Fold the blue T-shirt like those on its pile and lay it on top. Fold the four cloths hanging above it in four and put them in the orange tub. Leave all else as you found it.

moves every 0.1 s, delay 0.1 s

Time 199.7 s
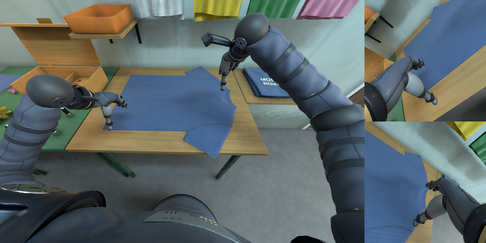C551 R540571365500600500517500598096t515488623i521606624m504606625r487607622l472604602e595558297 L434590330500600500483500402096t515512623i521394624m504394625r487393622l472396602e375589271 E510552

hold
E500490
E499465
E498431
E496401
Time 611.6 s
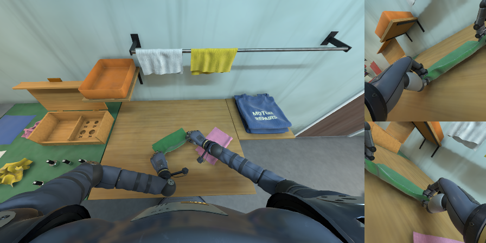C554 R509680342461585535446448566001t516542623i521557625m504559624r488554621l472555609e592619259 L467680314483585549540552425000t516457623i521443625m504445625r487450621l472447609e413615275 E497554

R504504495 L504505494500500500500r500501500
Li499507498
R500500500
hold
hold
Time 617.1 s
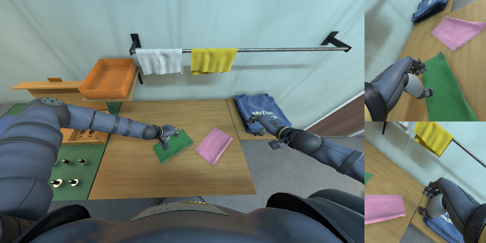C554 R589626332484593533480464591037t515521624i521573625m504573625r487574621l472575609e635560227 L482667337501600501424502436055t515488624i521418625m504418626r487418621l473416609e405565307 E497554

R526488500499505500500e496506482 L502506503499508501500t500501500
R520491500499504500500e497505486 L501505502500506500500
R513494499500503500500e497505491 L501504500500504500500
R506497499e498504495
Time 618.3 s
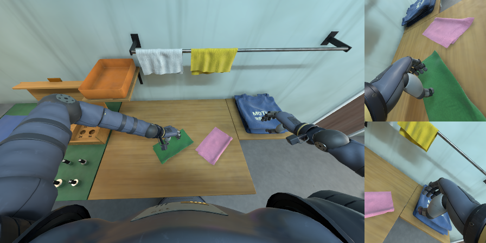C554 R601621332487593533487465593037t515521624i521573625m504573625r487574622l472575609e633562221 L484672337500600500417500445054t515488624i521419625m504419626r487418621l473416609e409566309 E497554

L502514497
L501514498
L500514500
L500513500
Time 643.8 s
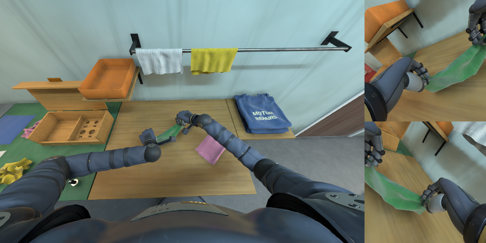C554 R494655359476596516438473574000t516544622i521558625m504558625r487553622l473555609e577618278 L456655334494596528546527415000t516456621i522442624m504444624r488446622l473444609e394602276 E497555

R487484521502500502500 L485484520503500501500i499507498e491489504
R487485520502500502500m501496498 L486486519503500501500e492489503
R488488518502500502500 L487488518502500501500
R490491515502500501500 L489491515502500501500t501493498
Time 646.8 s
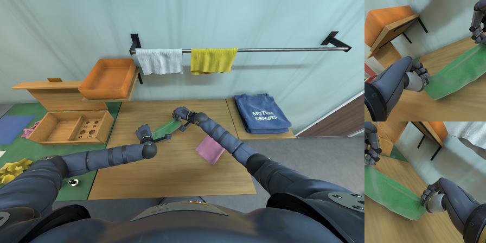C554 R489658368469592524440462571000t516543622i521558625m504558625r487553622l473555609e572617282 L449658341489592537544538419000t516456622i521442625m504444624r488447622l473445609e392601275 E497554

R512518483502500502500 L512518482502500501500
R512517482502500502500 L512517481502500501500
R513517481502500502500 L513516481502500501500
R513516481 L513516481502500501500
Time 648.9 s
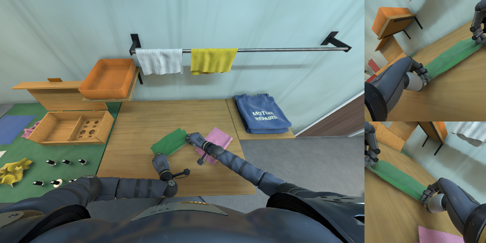C554 R509681339463588531444452567000t516543622i521558625m504558625r487553622l473555609e592620256 L469681312485588546542548423000t516456622i521442625m504444624r488447622l473445609e413620264 E497554

R500499500t499489502i500504500m500504500r500509500 L500498500t499512502i500496500m500494501r500491500l500493500
Rt499482502i500511500m499511500r500510499l500510500 Lt499519502i500489501m500489501r500488500l500489500
R500499500t499491501i500505500m500504500r500505500l500506500 L500499500t500509502i500495501m500496501r500495500l500495500
R500498500t499488500i500510500m500509500r500511500l500509500 L500499500t500511500i500490500m500491500r500490500l500489500
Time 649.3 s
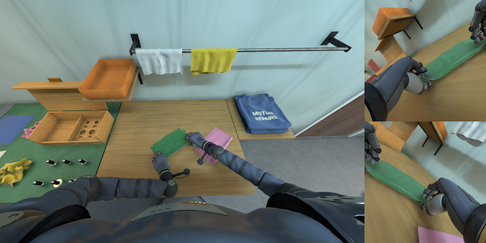C554 R509681339463588531443452567022t515529624i521565625m504566625r487564621l472565610e592620256 L469681312485588546542548423022t515472624i521435626m504435625r487435622l472434609e413620264 E497554

Rt500493500m500507500l500510500 Lt500507500i500493500m500493500r500492500l500491500
L499499500m500493500
hold
Rr500501500
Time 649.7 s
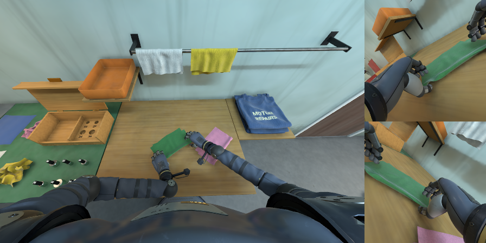C554 R509680339463588531444452567035t515522624i521572625m504573625r487573622l472575610e592620256 L469680312485588546542548423035t515478624i521428626m504428625r487427622l472425609e412620264 E497554

hold
R500499499 L501499499
R503497495 L504497495
R505493492500500499500 L506493491499500500500
R504484493498500498500 L505484493497500498500
R501477497495500496500 L502477498494500497500
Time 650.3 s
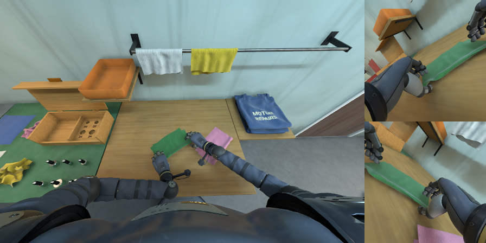C554 R510679337464588531443453567036t515522624i521572625m504573625r487573622l472575610e593620253 L470679310485588545542547422036t515478624i521428626m504428625r487427622l472425609e413621263 E497554

R496478504492500493500 L497478506491500496500
R491483510491499491500 L493484513488501495500e483487512
R488490515491498490500 L491491519488504495500e479483514
R488496517491497490500 L489497523488508496500
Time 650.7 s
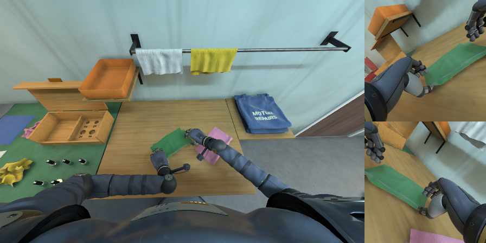C554 R509670339473594520438468572036t515522624i521572625m504573625r487573622l472575610e589621257 L469670313491595531544532416036t515479624i521428626m504428625r487427622l472425609e405615268 E497555

R488499517492496491500 L488500523488510497500
R488499517493496492500 L488499523489511497500
R489499516494496493500 L489499521491511498500
R491499513496496494500 L490499519493510498500
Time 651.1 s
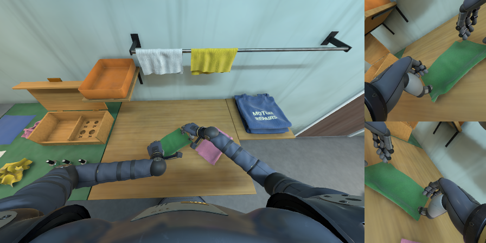C554 R504670345484598509432483571036t515522624i521572625m504573625r487573622l472575610e584620267 L465670321499599517533517407036t515479624i521428626m504428625r487427622l472425609e397608271 E497554

R494500510497497495500 L492499515495508499500
R495500507498498497500 L495499510497505499500
R498499504 L498500504
L500500501500501500500e499497503
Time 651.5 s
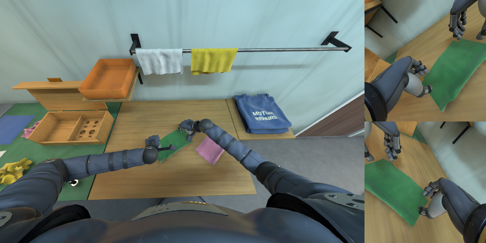C554 R502670349491600503428492569036t515522624i521572625m504573625r487573622l472575610e579619275 L462670327502600509522508403036t515479624i521428626m504428625r487427622l472425609e392602273 E497554

hold
L500499500500500500500
hold
R499501500 L499501500
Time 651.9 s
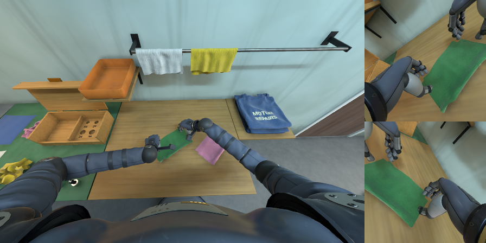C554 R501669350491600503428492568036t515522624i521572625m504573625r487573622l472575610e579618276 L462669327502600509521508403036t515479624i521428626m504428625r487427622l472425609e392601274 E497554

R499503502499500499500 L498503502499499500500
R498506505499501498500 L497506505498499500500
R497510509498502498500 L496510509498499499500
R496514510498502498500 L495514510497499499500
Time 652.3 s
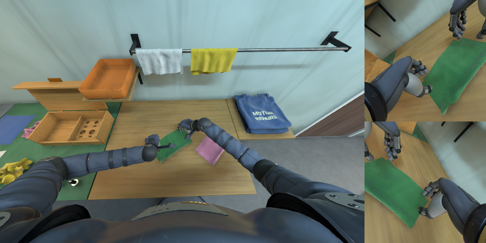C554 R501671351493600501428494569036t515522624i521572625m504573625r487573622l472575610e577618277 L461671329502600507522506403036t515479624i521428626m504428625r487427622l472425609e392602274 E497554

R496516509499502499500 L496516509
R498517506499501499500 L497516507499499500500
R499515504 L498516504499499500500
R499513502 L499514502
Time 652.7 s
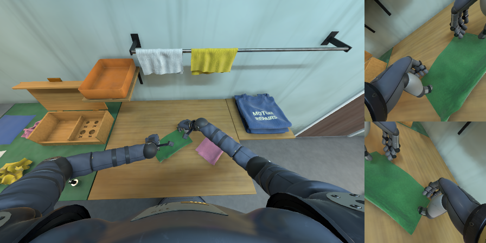C554 R500678355495600499429497571036t515522624i521572625m504573625r487573622l472575610e572619279 L459678332503600504524503403036t515479624i521428626m504428625r487427622l472425609e394603275 E497554

R499511501 L499511501e503501501
R500508500 L500507500e502500502
R500504500 L500503500
L500501500
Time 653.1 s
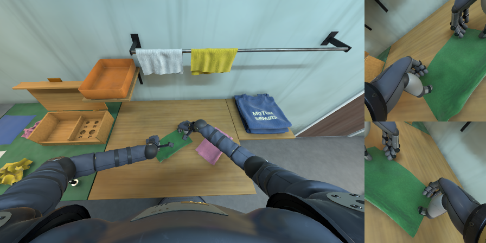C554 R499683355495600499429497571036t515521624i521572625m504573625r487573622l472575610e570619280 L459683333503600504524503403035t515478624i521428626m504428625r487427622l472425609e395604275 E497554

hold
L500501500
hold
Lt501500500
R501501500t500503500r500495500l500495500 L500501499t501496500i500502500m500501500r500507500l500507500
R501501499t501509499i500497500m500498500 L500501498t501491499i500505499m500503499
R502501498t501514497i500494499m500497499 L501501498t501486497i500508498m500504499
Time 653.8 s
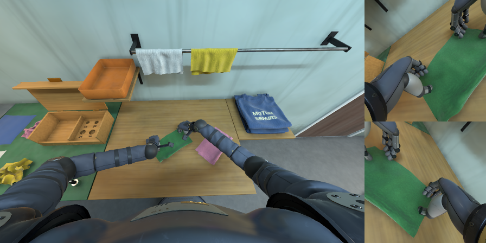C554 R499683355495600499429497571035t515522624i521572625m504573625r487572622l472574610e570619280 L459683333503600504524503403035t515478624i521428626m504428625r487428622l472426609e395604275 E497554

Rt501515496i500492498m500496499r500498500l500498500 L501501498t501485496i500508498m500505499r500503500l500503500
R502500499t501511497i500493499m500496499r500497500l500498500 L501500498t501489497i500506499m500504499
Rm500496500l500497500 L500500498i500504500m500504500r500502500l500502500
R502500498t500503500r500497500 L500500498t500497500i500503500m500503500r500502500l500502500
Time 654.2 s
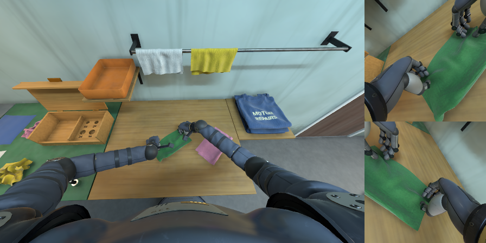C554 R500683354495600499429497571014t516537621i521564623m504569624r487567622l472569610e571619279 L459683332503600503524503403012t516462621i521437624m504433624r487435622l472433609e395604275 E497554

Rt500503500i500497500m500497500r500497500l500497500 L500500497t500497500i500503500m500503500r500503500l500503500
R501500498t500503500m500497500r500497500l500497500 L500500497t500497500i500503500m500503500r500503500l500503500
R501500498t500503500i500496500m500496500r500497500l500497500 L501500498t500496499i500503499m500504499r500504500l500503500
R502500499t500503500r500497500l500497500 L501500498i500503499l500503500
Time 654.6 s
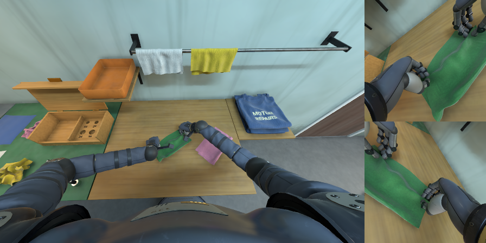C554 R501683353495600499429497571006t517542621i521561624m504565624r487563622l472565610e572619279 L459683331503600504524503403004t516458621i521441624m504437624r487438622l472436609e395604274 E497554

R502500499t500503499i500496499m500497499r500497500l500497500 L501500498t500497499i500503499m500503499r500503500l500503500
R502500498t500504499i500496499m500497500r500497500l500497500 L500500498m500502500
R502500498t500504499m500497500 L501500498
R502500498l500498500 L501500497t500497499
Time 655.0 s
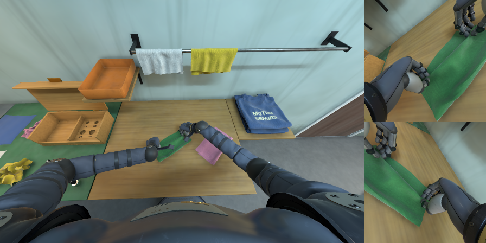C554 R501683353495600499429497571002t517543621i521559624m504561624r487560622l472562610e572619278 L460683330503600504524503403001t516457620i521442623m504440623r487441622l472439609e395605274 E497554

R502501498t500504499i499495499m500498500r500498500 L501500497i499503499m500501500r500501500l500501500
Rt500505499m500497500l500498500 Lt500496499
Rm500497499r500498500
Rt500506498i500494498m500497499r500498500l501498500 Li500504499m500502500r500501500
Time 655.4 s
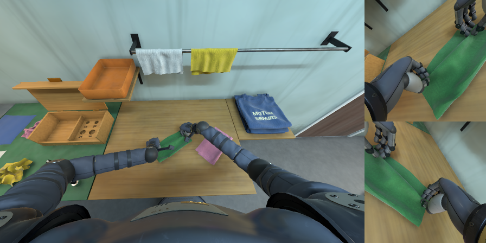C554 R502683353495600499429497571001t516544622i520559625m504559625r487557622l472559610e573619278 L460683329503600504524503403001t516457621i520442623m504440624r487443622l472441609e395605274 E497554

R501501499t500506498i500493498m500497499r500498500 Ll501501500
Rl500498500 L500500499i500505499
Lt501495499r500501500l500501500
Rt500507498m500497499r500499500 Li500505499l500501500
Lm500502500r500501500
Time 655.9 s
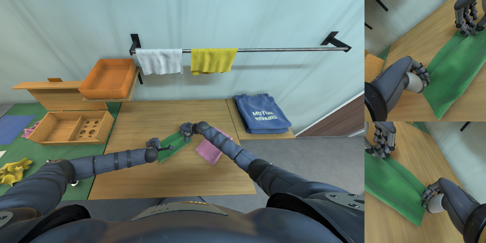C554 R502683352495600499429497571000t516544622i521559625m504559625r487555622l472557610e573619277 L460683329503600504524503403000t516457621i521442624m504441624r487443622l473441609e395605273 E497554

Rm500496499 Lt500494498i500506498r500501500l500501500
Rt500507497i500492498 Lm500503499r500502500l500502500
Rr500499500l500499500 Li500507498
hold
Rt500508497i500492497
Lt500493497
Lm500503499
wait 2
R501500500m501496498 L500499500
R500498500 L500496500
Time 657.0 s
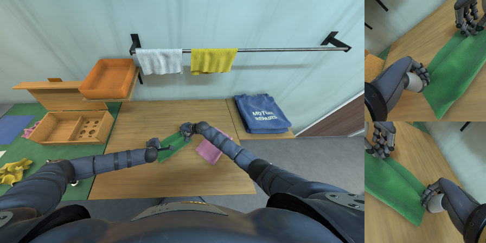C554 R502683352495600499429497571000t517543622i521558625m504559625r487554622l472556610e573619277 L460683329503600504524503403000t516457622i521443625m504443624r487446622l472444609e395605273 E497554

R499494501 L500493500500499500500
R498489502500498500500 L500490499500498500500
R496488503500496500500 L500489498500497500500
R494490503500495500500 L499490497500496500500
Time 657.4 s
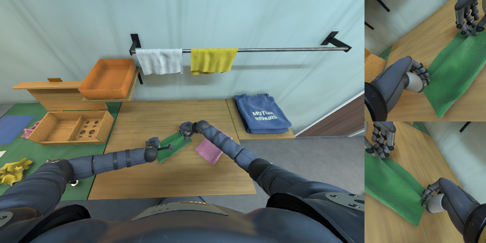C554 R502679353495600499428497569000t517543622i521558625m505558625r487554622l472556610e574618279 L460679328503600504526503403000t516457622i521443625m504443624r487446622l472444609e394604273 E497554

R493494504500495500500 L499494496500494500500
R492498505500494500500 L499498496500493500500
R492500506500493500500 L499500496500493500500
R492500506500493500500 L499501496500493500500e504503501
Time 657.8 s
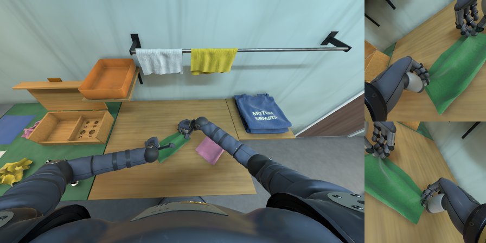C554 R499678354495600499423497564000t517543622i521558625m505558625r487554622l472556610e572617282 L460677327503600504533503406000t516457622i521443625m504443624r487446622l472444609e395605272 E497554

R493503505500494500500 L500503496500494500500
R495506503500496500500 L500506497500496500500
R498508502500498500500 L499509498500498500500
R499508500 L499509499
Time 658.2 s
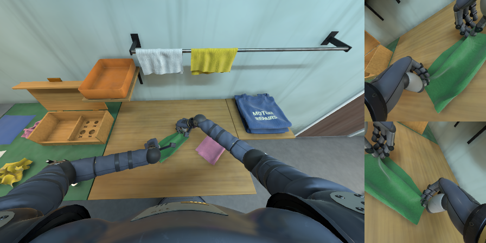C554 R496679356495600498418497557000t517543622i521558625m505558625r487554622l472556610e569615286 L459679325503600504541503409000t516457622i521443625m504443624r487446622l472444609e396606272 E497554

R500508500 L500508500
R500506500 L501506500
R500504500 L501503500
L500501500
